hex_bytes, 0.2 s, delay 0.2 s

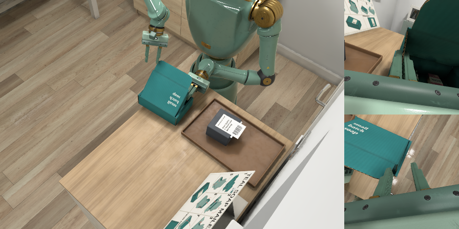R -70 1048 980, -15 87 -46, -98 -18 -2, 38. L 90 1155 856, -51 -1 -86, -86 -7 51, 2. Base. Camera 2061, 2 84 55, 100 -2 0

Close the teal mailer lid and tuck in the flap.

98C73484F9376C54C194D800800800800800800FFF800800800
